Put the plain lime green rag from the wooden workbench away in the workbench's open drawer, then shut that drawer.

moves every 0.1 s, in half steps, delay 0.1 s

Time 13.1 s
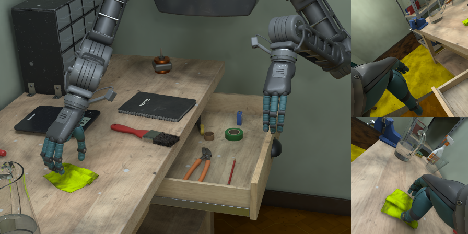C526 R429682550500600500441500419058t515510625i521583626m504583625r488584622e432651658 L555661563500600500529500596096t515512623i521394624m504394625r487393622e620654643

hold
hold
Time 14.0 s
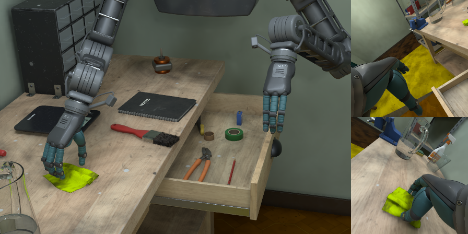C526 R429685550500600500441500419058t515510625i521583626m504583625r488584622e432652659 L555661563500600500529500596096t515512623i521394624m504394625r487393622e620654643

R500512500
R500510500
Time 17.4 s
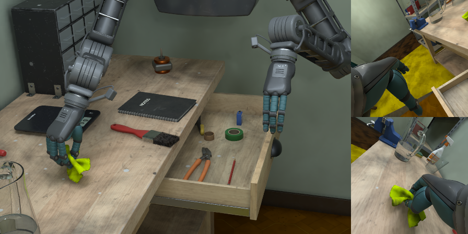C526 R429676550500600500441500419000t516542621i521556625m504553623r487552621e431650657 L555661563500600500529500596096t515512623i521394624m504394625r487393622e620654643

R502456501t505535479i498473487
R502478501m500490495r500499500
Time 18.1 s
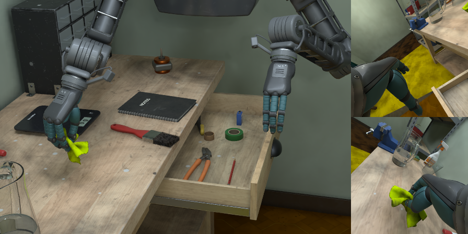C526 R429668550500600500441500419000t516543622i522556626m503551624r487549622e431649655 L555661563500600500529500596096t515512623i521394624m504394625r487393622e620654643

Rt505537477r500499500
Rt505537477i497470485m502489494r500498500
Rt505538476i497469484
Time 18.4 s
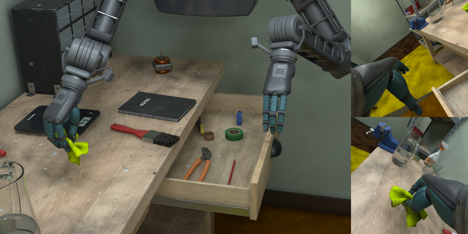C526 R429668550500600500441500419000t516543622i522556626m502551624r487548622e431649655 L555661563500600500529500596096t515512623i521394624m504394625r487393622e620654643

hold
hold
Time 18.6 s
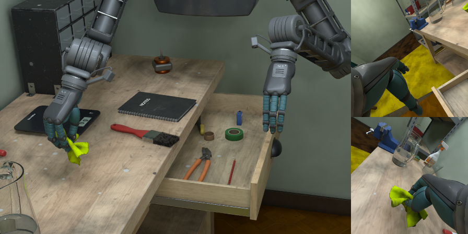C526 R429668550500600500441500419000t516543623i522556626m504551624r487547622e431649655 L555661563500600500529500596096t515512623i521394624m504394625r487393622e620654643

Rt505538476m501488494
hold
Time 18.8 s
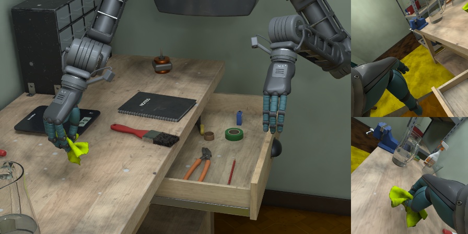C526 R429668550500600500441500419000t516543623i522556627m504551624r487547622e431649655 L555661563500600500529500596096t515512623i521394624m504394625r487393622e620654643

hold
hold
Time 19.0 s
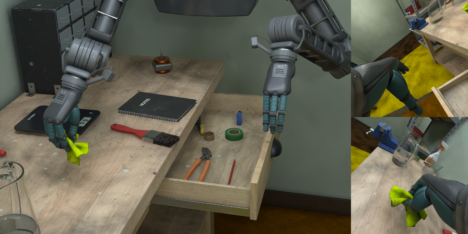C526 R429668550500600500441500419000t517543623i522556627m506551625r487547622e431649655 L555661563500600500529500596096t515512623i521394624m504394625r487393622e620654643

hold
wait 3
R511500505500498500500 L502504504502506501500
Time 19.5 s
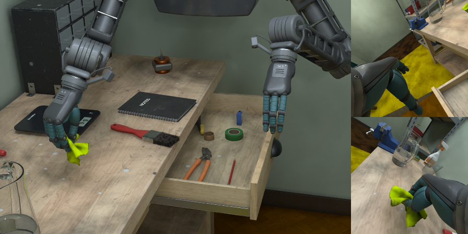C526 R429668550500600500441500419000t517542623i522556627m506551625r487547622e431649655 L555661563500600500529500596096t515512623i521394624m504394625r487393622e620654643

R526502511500494500500 L506508509500514503500
R548504519503492500500e500506510 L512516514502522504500
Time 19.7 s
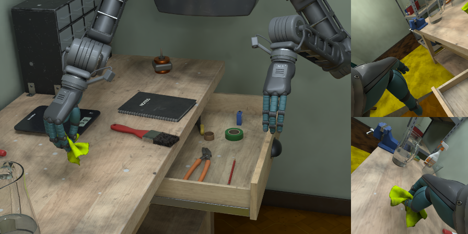C526 R430668551500600500442500419000t517542623i522556627m506551625r487547622e431650656 L555662563500600501533499595096t515512623i521394624m504394625r487393622e622653644

R563506525504490498500e489502509 L516520519503530507500
R574506528504488498500e495506511 L516522519503534507500
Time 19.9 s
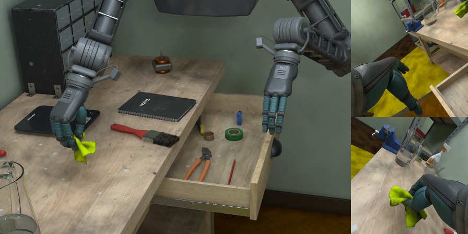C526 R436668553500600501445501417000t517543623i522556627m506551625r487547622e430650657 L557664565498600502541499591096t515512623i521394624m504394625r487393622e625652648

R580508532506486499500 L515524523503536507500
R585506533506486499500 L518524523500536507500
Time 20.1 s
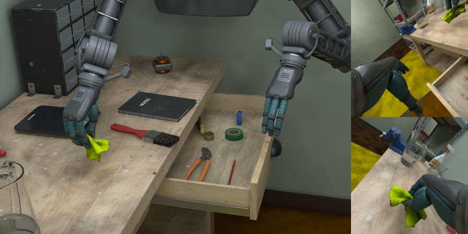C526 R445669556501600502449502414000t517543623i522556627m506551625r487547622e431651658 L558666567496600503553500585096t515512623i521394624m504394625r487393622e628650651

R583506532504486498500e502502504 L518524523500536507500
R583506532504486498500e497500500 L517526524500536507500
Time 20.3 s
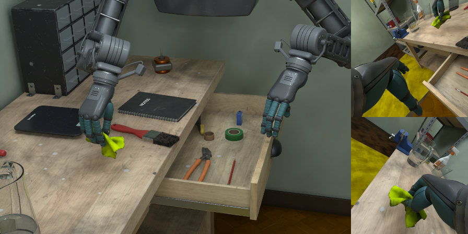C526 R454670560501600504454504412000t517543623i522556627m506551625r487547622e432652659 L560669570494600504564501576096t515512623i521394624m504394625r487393622e631648655

R578506531506486499500e508502499 L515526523497536508500
R585506533506486499500e505498493 L519526526496536509500
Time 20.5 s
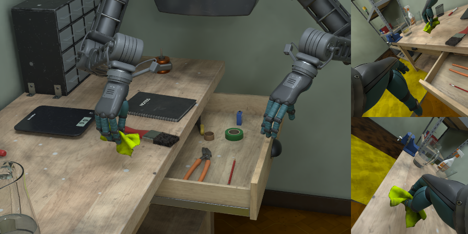C526 R463670564501600506458506409000t517543623i522556627m506551625r487547622e433652659 L562672573491600504574504567096t515512623i521394624m504394625r487393622e634647658

R585506533504486498500e501494491 L519526526496536509500
R581506531504486498500e498490486 L519530526495536511500
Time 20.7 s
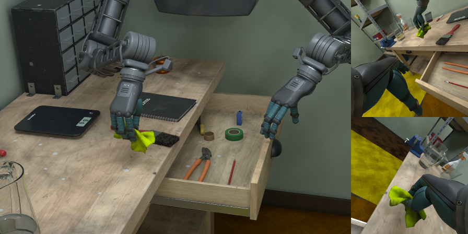C526 R472671567501600508463507407000t517543623i522556627m506551625r487547622e433652658 L564675576489599504583507556096t515512623i521394624m504394625r487393622e635645661

R581506531507486497500e506492485 L520530527494534513500
R583508532506486499500e507488480 L522530528494534513500
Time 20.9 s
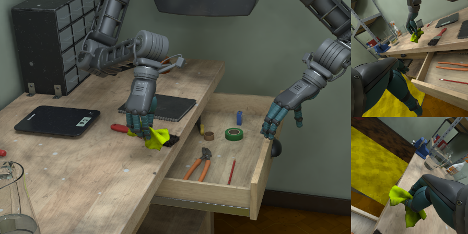C526 R481672571501600509468509406000t517543623i522556627m506551625r487547622e433651656 L566678578485599504589512544096t515512623i521394624m504394625r487393622e636645664

R583512532504488498500e514494483 L522530528494534513500
R578516531504488498500 L521532529492534514500
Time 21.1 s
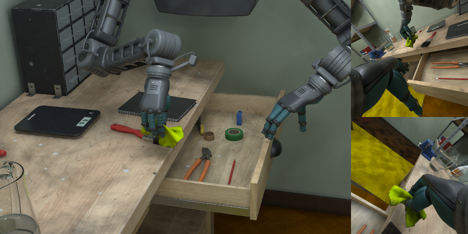C526 R490673575501599511473511404000t517543623i522556627m506551625r487547622e435650654 L568681581480598504593517532096t515512623i521394624m504394625r487393622e636645666

R580520532504486498500 L524534532492534514500
R580526532504486498500 L527538534494532515500
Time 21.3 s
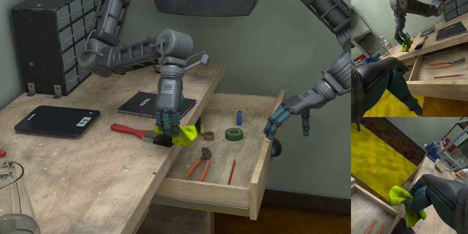C526 R499675578501599512478512403000t517543623i522556627m506551625r487547622e439651653 L570684585475597504595524520096t515512623i521394624m504394625r487393622e636645668

R577532530506484499500 L527538534494532518500
R575540529506484499500 L526540536494532518500
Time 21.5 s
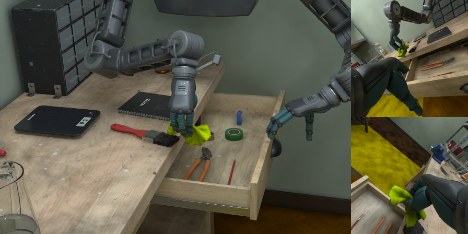C526 R507678582501599514483514402000t517543623i522556627m506551625r487547622e443652654 L573689589470595505595530508096t515512623i521394624m504394625r487393622e635645670

R570546525504484498500 L528542537494532518500
R561550524505484496500 L529544538494530518500
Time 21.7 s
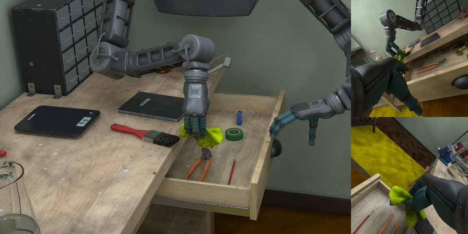C526 R515682585500599516489516402000t517543623i522556627m506551625r487547622e447653654 L576693593464593507593537496096t515512623i521394624m504394625r487393622e634646670

R551550521505486496500 L528542537496528517500
R534540514504488498500e513502502 L521534529498522513500
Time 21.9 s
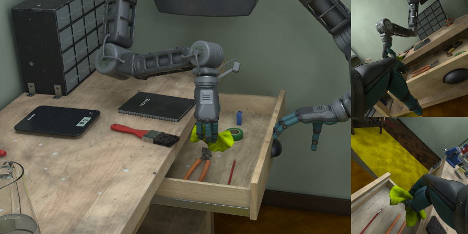C526 R522688587500598518495518402000t517543623i522556627m506551625r487547622e450655655 L579698597458590510589543485096t515512623i521394624m504394625r487393622e634647670

R521528508503492500500 L515524520499516509500
R509514501 L507514510
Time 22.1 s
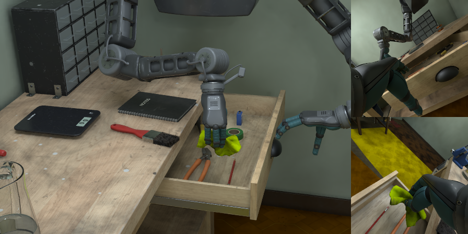C526 R525692589500598520499520402000t518543623i522556627m506551625r487547622e451654655 L581701600454588512585547478096t515512623i521394624m504394625r487393622e633647669

R503506502
hold
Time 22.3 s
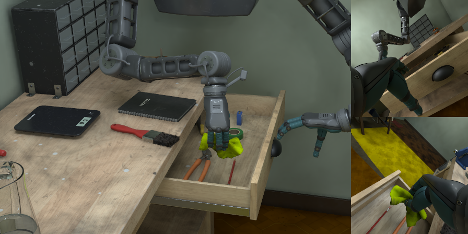C526 R526693589500598520500520402000t518543623i522556627m506551625r487547622e452654655 L582702601454588513584548476096t515512623i521394624m504394625r487393622e633647669

hold
hold
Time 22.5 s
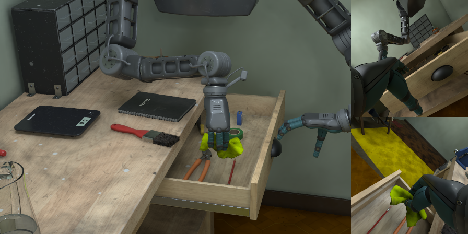C526 R526693589500598520500520402000t518543623i522556627m506551625r487547622e451655655 L582702601454588513584548476096t515512623i521394624m504394625r487393622e633647669

R500500500
hold
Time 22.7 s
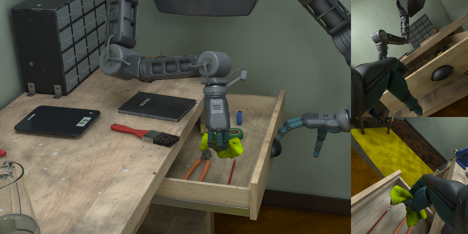C526 R526693589500598520500520402000t518543623i522556627m506551625r487547622e451655655 L582702601454588513584548476096t515512623i521394624m504394625r487393622e633647669

hold
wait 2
R500514500 L500504500
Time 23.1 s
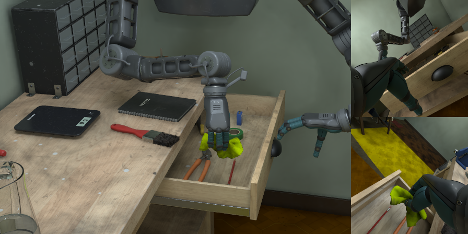C526 R526693589500598520500520402000t518543623i522556627m506551625r487547622e451655655 L582702601454588513585548476096t515512623i521394624m504394625r487393622e633647669

R500534500 L500510500500502500500
R500556500 L497518500
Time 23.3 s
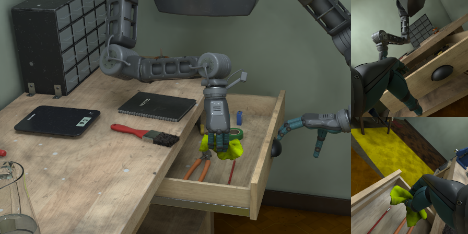C526 R526696589500598520500520402000t518543623i522556627m506551625r487547622e452655656 L582703601454588513584548475096t515512623i521394624m504394625r487393622e633647668

R501572498 L497524500
R501584498 L497528500
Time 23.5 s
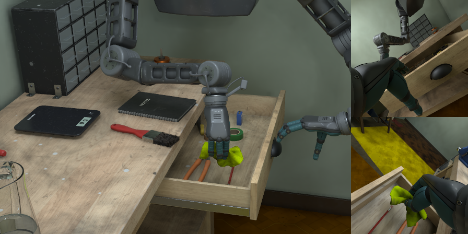C526 R526704589500598520500520402000t518543623i522556627m506551625r487547622e452656658 L581705601454588514584548475096t515512623i521394624m504394625r487393622e632648668

R501584498 L499534502
R500570500e505504506 L496540502
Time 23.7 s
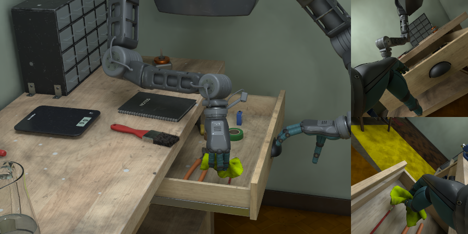C526 R526713589500598520500520402000t518543623i522556627m506551625r487547622e454657659 L581709601454588514584548475096t515512623i521394624m504394625r487393622e631649667

R500554500 L494544501
R500542497 L494548501
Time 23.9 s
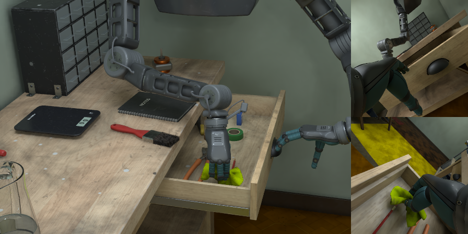C526 R526720589500598520500520402000t518543623i522556627m506551625r487547622e454657659 L580714601454588514584548475096t515512623i521394624m504394625r487393622e629651666

R502532501t504538477i496470485m499488493r500501500 L497548500
R500516500t502525487i498481491m498497496r499508501 L497546500
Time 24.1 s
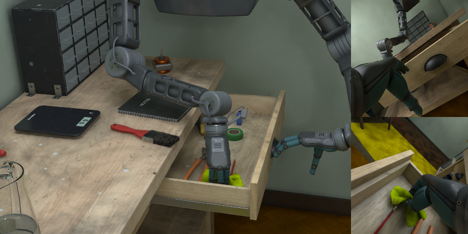C526 R527723589500598520500520402000t518542623i522556627m507552625r487547622e455658660 L580719602454588514584548475096t515512623i521394624m504394625r487393622e627652665

R500502500t498497499i499504498m499513500r499521502 L496544499
R498494499t497476502i498519500m498523501r498531501 L494542501
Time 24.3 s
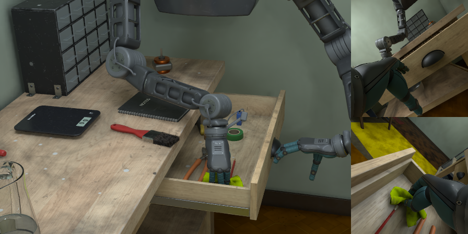C526 R527724589500598520500520402000t518543622i525556626m505555624r487555623e456658660 L580724602454588514584548475096t515512623i521394624m504394625r487393622e625654663

R500492500t497470502i497521499m499520501r500522500 L497538500
R500482500t499474501i498519499m498516500r502511498 L499532502
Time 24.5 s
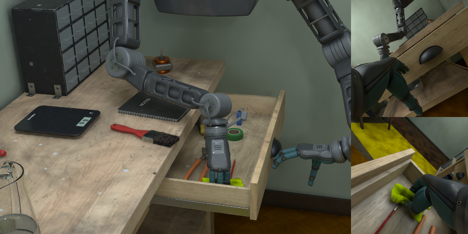C526 R526723589500598520500520402031t516525624i522571626m505571625r486575623e455658660 L579728602454588514584548475096t515512623i521394624m504394625r487393622e624655662

R500466500t499490500i499508499m499507500r502503498 L499524502
R500444500t500498500 L497518500
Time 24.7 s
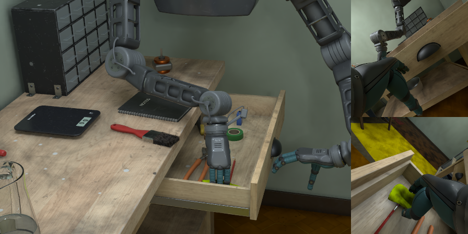C526 R526720589500598520500520402049t515514624i521578625m504578625r488577622e454658660 L579731602454588514584548475096t515512623i521394624m504394625r487393622e623656661

R500426500t500501500i500499500 L497514500
R498414499500498500500i500499500e484490484
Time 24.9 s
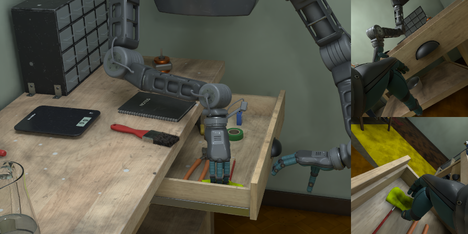C526 R526712589500598520500520402049t515515624i521578625m504578625r488578622e453657659 L579733602454588514584548475096t515512623i521394624m504394625r487393622e622656660

R495408497t500501500e483486478
R486408492e486484478 L501500498
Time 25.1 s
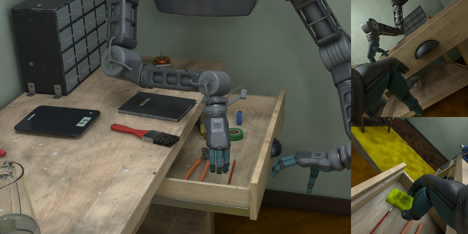C526 R526702589500598519501519402048t515515624i521578625m504578625r488578621e451656657 L579733602454588514584548475096t515512623i521394624m504394625r487393622e622656660

R479410488e485484480
R470412484e482482477 L500500500
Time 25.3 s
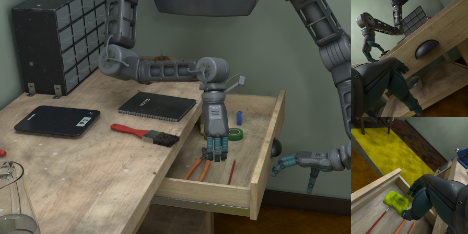C526 R523692587500598519501519402048t515516624i521578625m504578625r488578621e450654655 L579733602454588514584548475096t515512623i521394624m504394625r487393622e622656660

R463416479e480480476
R457426477e478478479
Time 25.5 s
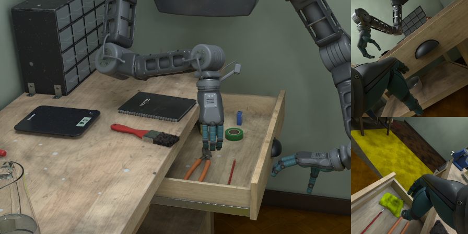C526 R519683585500598519501519402048t515516624i521578625m504578625r488578621e447652652 L579733602454588514584548475096t515512623i521394624m504394625r487393622e622656660

R456438476e477480481
R463456479500500500500
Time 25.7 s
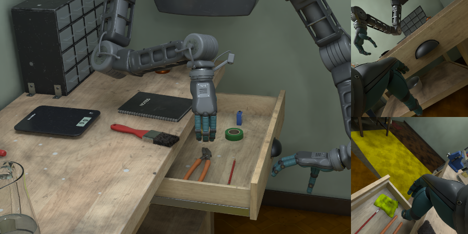C526 R515676583500598520500520402048t515516624i521578625m504578625r488578621e445650650 L579733602454588514584548475096t515512623i521394624m504394625r487393622e622656660

R474470484
R486486492
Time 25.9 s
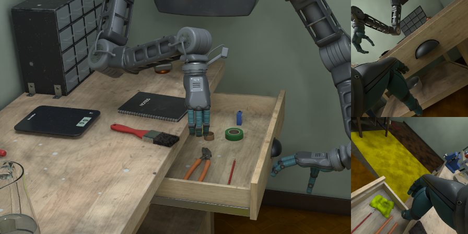C526 R512672581500598519501519402048t515516624i521578625m504578625r488578621e443649649 L579733602454588514584548475096t515512623i521394624m504394625r487393622e622656660

hold
hold
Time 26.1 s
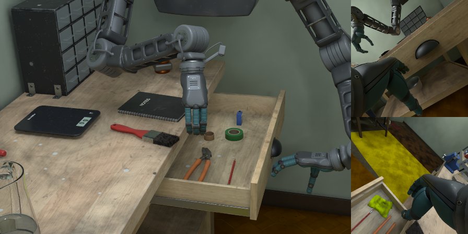C526 R511672580500598520500520402048t515516624i521578625m504578625r488578621e443648649 L579733602454588514584548475096t515512623i521394624m504394625r487393622e622656660

hold
L488500504
L475500507
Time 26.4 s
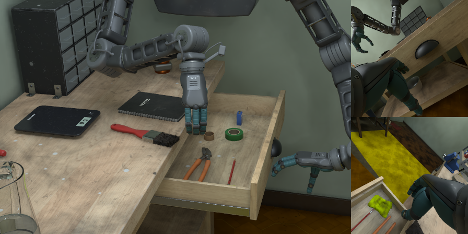C526 R511672580500598520500520402048t515516624i521578625m504578625r488578621e443648649 L579733602454588514584548475096t515512623i521394624m504394625r487393622e622656660

L466502513500498500500
L459500513
